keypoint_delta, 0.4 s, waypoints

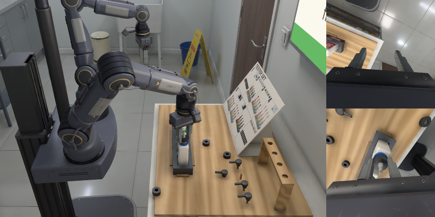R 80 743 957, 0 100 0, -87 0 -49, 32. L -101 613 1444, 0 100 0, -31 0 95, 67. Base. Camera 907, 0 53 85, 100 0 0

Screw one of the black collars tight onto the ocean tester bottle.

R501501500491499460509499543 L500500500 B500500500
